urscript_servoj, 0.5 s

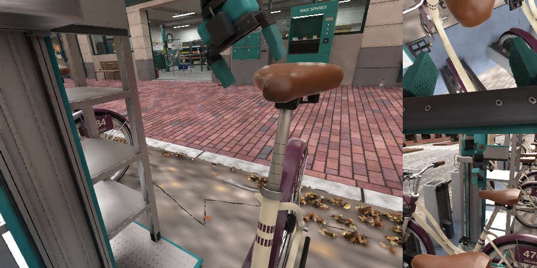R joints -35 43 134 9 -24 129, 582 130 999, 45 12 -88, 89 -6 45, 94. Torso joints 839. Camera 713 -230 1031, -52 76 -38, 84 54 -7
servoj([-0.6126, 0.7528, 2.3382, 0.1579, -0.4207, 2.2496])
rq_move(1)
set_torso([0.839])

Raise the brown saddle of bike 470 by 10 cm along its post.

servoj([-0.7121, 0.6145, 2.4948, 0.2085, -0.4195, 2.3627])
rq_move(0)
